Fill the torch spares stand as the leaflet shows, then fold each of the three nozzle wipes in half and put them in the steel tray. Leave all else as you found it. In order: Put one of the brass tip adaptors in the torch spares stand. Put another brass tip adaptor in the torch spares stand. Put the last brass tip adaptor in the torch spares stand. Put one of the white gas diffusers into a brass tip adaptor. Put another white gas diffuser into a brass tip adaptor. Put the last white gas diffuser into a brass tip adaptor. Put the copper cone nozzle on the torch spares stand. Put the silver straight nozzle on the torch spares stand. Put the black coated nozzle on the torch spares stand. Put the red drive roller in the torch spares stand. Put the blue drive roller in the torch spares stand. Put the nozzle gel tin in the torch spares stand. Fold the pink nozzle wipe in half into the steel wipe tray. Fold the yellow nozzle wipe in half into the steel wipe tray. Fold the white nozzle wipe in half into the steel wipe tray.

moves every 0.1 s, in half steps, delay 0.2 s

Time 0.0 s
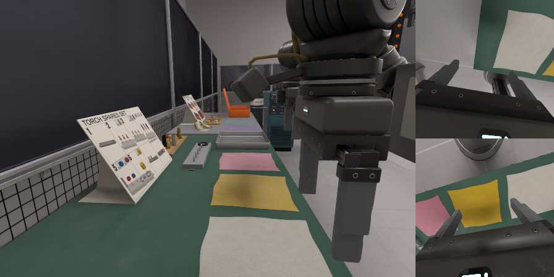C513 R560537411500600500485500401110e607436449 L533538308500600500515500599110e584458274

hold
B500500498
B501500492
B502500482
B502500473
R500500504 L498500504 B503500465
R500500504 B504500458
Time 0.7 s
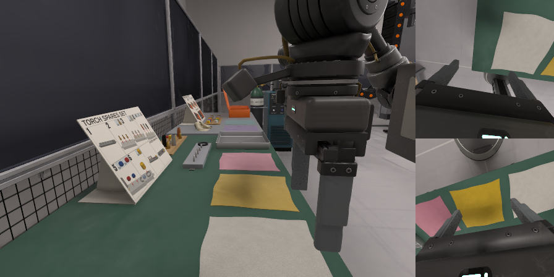C513 R561537414500600501482501402110e608436450 L530538313500600500518500598110e581458276

L500498504 B505500449
R500500502 B505500442
B505500437
L500500502 B506500430
R502500502 B507499426
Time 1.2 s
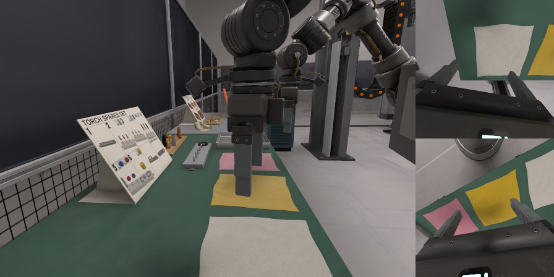C513 R566537434500600501465500406110e618436460 L517538340500600500535500593110e562458293

B507499424
B507499421
B507499418
B507499416
L502498502 B507499417
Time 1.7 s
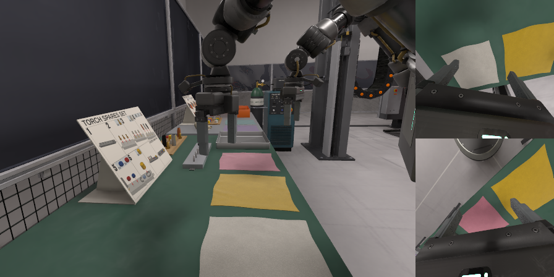C513 R581537463500600501440500420110e637436473 L507538387500600500560500580110e538458328

B508499416
B507499420
B507499422
B507499426
B506499431
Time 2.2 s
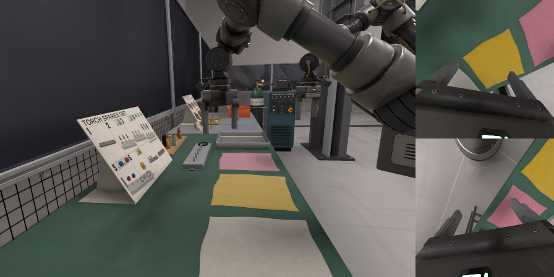C513 R605537489500600500418500442110e663436481 L512538438500600500582500557110e523458373

B505499436
L500500496 B505499441
B505499448
B504499455
B503500463
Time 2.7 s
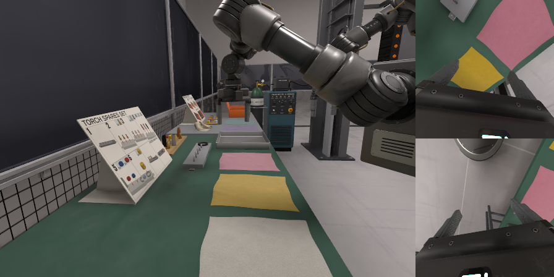C513 R630537502500600500407500464110e684436481 L527538476500600500593500536110e522458412

B502500471
R498498498 L498498496 B502500479
B501500488
R498500498 L498500498 B501500496
R498500498 B506500500
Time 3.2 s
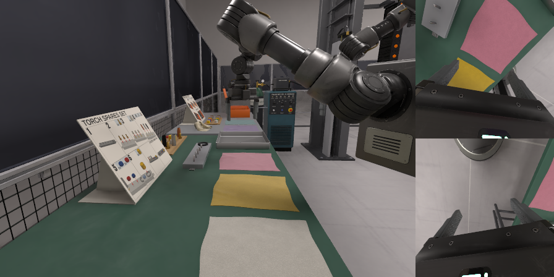C513 R642537507500600500403500475110e695436479 L537538492500600500597500525110e525458431

B515500501
B524500501
B532500502
B540500503
B548500503
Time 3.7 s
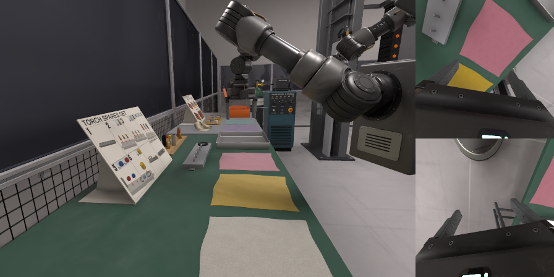C513 R641537513500600501403500476110e694436484 L536538499500600500597500524110e524458438

B555500502
B560500502
B565500501
B568500501
B569500501
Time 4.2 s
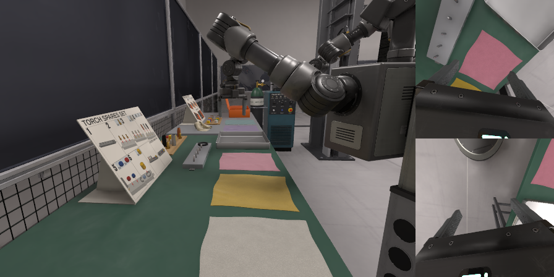C513 R634537537500600501403500475110e687436510 L529538523500600500597500525110e517458463

B571500501
B571500500
L500500500 B570500500
B567500501
B564500501
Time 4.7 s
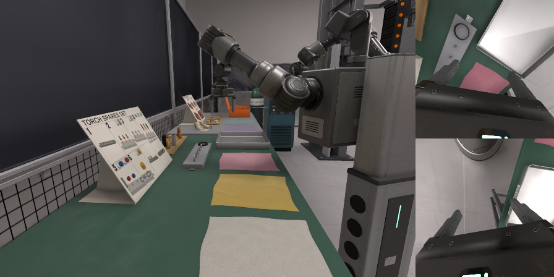C513 R623537578500600500403500475110e678436546 L518538563500600500597500525110e507458499

B560500500
B553500500
B548500500
B540500500
B531500500
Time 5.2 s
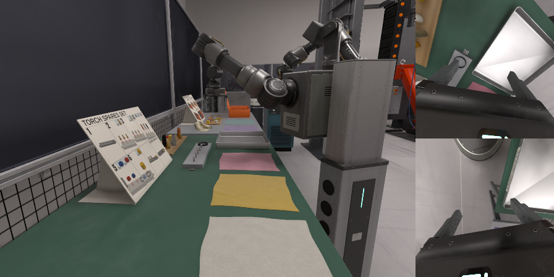C513 R615537609500600500403500475110e669436578 L510538594500600500597500525110e499458531

B522500501
B514500500
hold
hold
hold
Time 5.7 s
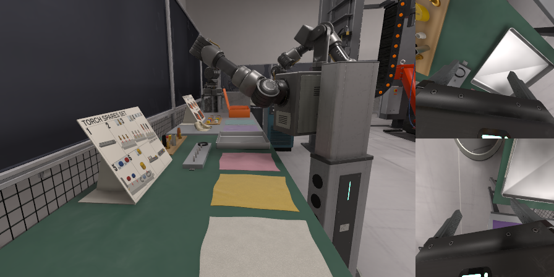C513 R611537621500600500403500474110e665436593 L507538606500600500597500525110e495458545

hold
hold
hold
hold
hold
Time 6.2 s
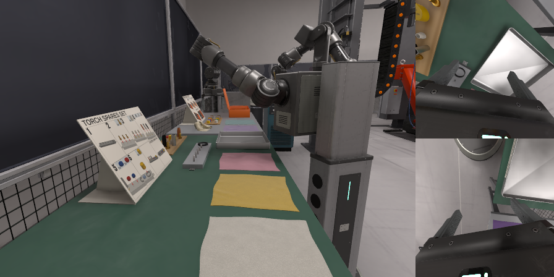C513 R612537621500600500403500475110e665436593 L507538606500600500597500525110e495458545

hold
B500500502
B501500507
B502500514
B503500522
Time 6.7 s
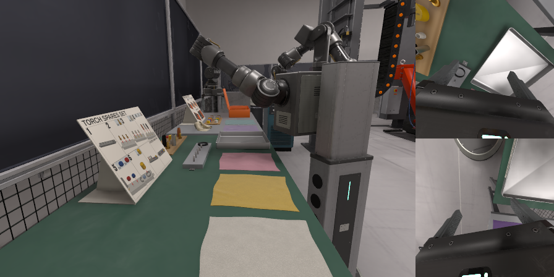C513 R612537621500600500403500474110e665436593 L507538606500600500597500525110e495458545

L498500498 B503500529
R498500498 B504500535
B505500541
L500500498 B506500547
B507500554
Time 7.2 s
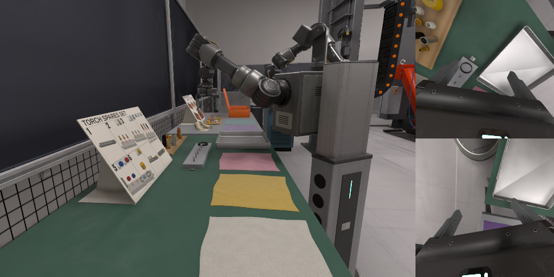C513 R602537620500600500406500467110e657436597 L499538596500600500594500533110e492458535

R498500500 L498500498 B507500559
B508500564
B508501568
B509501572
B509501575
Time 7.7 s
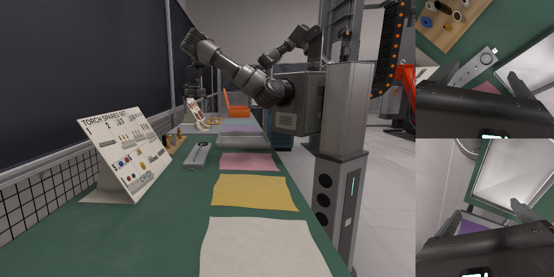C513 R575537614500600500416500446110e637436604 L480538567500600500584500554110e488458509

B510501580
L500500498 B510501581
R500498498 B510501583
B510501585
B511501587
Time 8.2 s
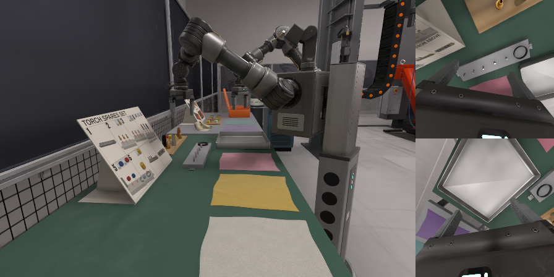C513 R545537598500600500435500424110e608436606 L468538526500600500565500576110e492458473

R500500498 B511501586
B510501586
B510501585
B510501582
B510501582
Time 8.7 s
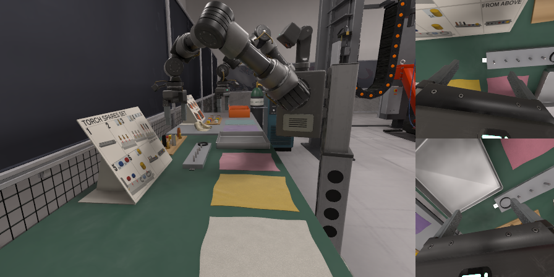C513 R519537572500600500462500407110e576436599 L469538478500600500538500593110e508458436

B510501578
B510501576
B509501570
B508501568
R502498502 B507501563
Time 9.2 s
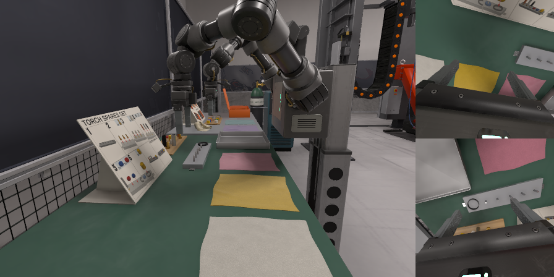C513 R503537541500600500490500400110e550436583 L482538437500600500510500600110e532458408

B507501557
B506501552
L498500502 B506501546
R500500502 B505501539
R500500502 B504500532
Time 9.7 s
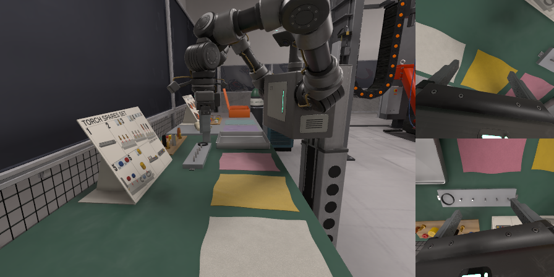C513 R498537516500600500512500401110e534436567 L500538410500600500488500599110e556458391

R500500504 B503500526
L500498504 B502500520
B501500514
R500500502
L498500502
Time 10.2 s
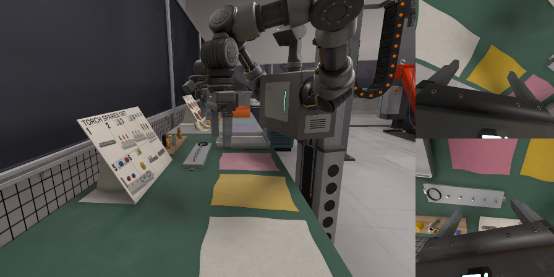C513 R498537504500600500523500403110e527436557 L510538399500600500478500597110e569458386

hold
hold
hold
hold
R494502506500506500460
R489506513500512500460
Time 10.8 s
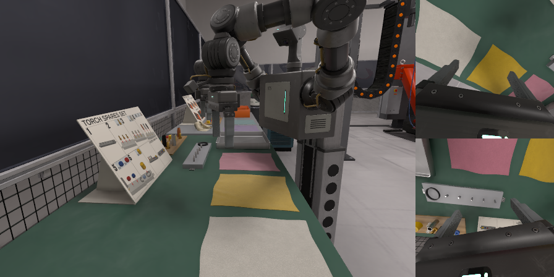C513 R498537504500600500523500403110e527436556 L510538399500600500477500597110e570458385

R481510521500518500460e477510517
R475512525500524500460e465518528
R469516531500530500460e463520530
R464518536500534500463e464522534
R462520538500536500500e460526536
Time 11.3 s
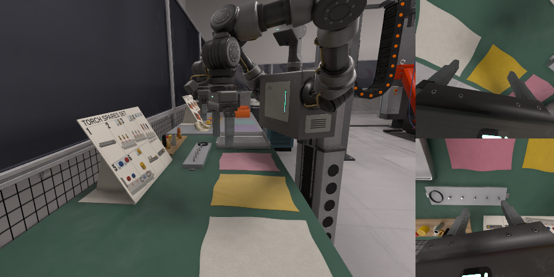C513 R494539507500600500511500401065e522438560 L510538399500600500477500597110e570458385

R464520540500536500500e458530540
R464518540500536500500e460532540
R462518540500536500500e460536540
R462518538500536500500e462536538
R462520538500536502500e464538536
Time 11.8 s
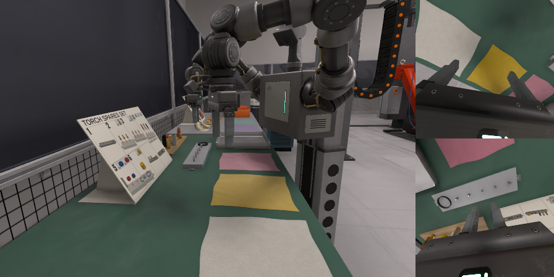C513 R484544517500600500479500402028e512445570 L510538399500600500477500597110e570458385

R464520540502538500500e468538536
R464518538500536500500e473532531
R464518538500536500500e475532531
R462518540500536502500e475536531
R464520538500536500500e479534527
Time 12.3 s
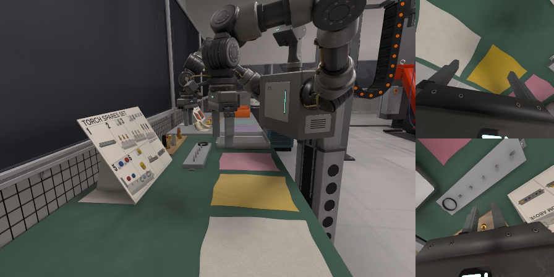C513 R474549527500600500448500415028e503454579 L510538399500600500477500597110e570458385

R462520538500536500500e483528523
R462520538502536500500e483530525
R464518540502536500500e481536527
R464518540500536502500
R462520540500538502500
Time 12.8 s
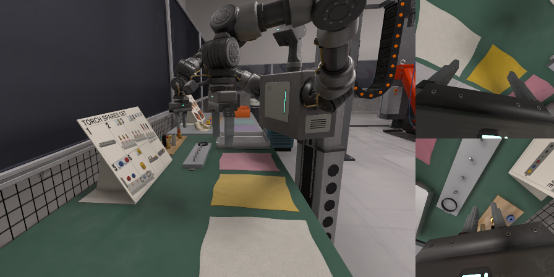C513 R464554537500600500423500437028e497463587 L510538399500600500477500597110e570458385

R462520538500536500500
R464518538500536500500
R464518538500536500500
R464518538500536500500
R462518538500536500500
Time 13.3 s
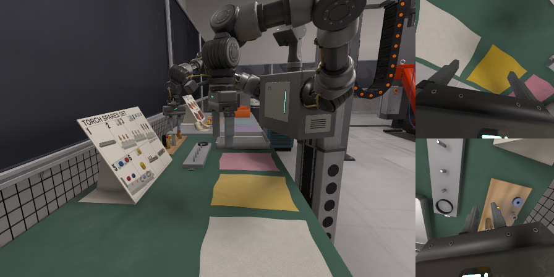C513 R454559547500600500406500466028e494470592 L510538399500600500477500597110e570458385

R464518538502536502500
R468516534502532502500
R473514527500526500500
R479510523500520500500
R485506517500514502500
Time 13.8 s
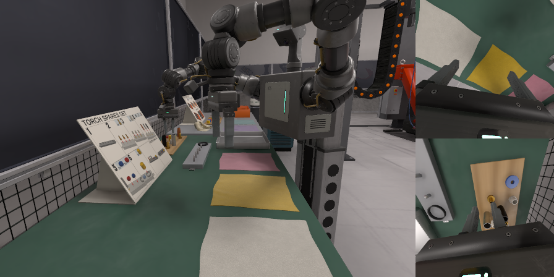C513 R445564557500600500400500498028e492476594 L510538399500600500477500597110e570458385

R492504508500508502500
hold
hold
hold
hold
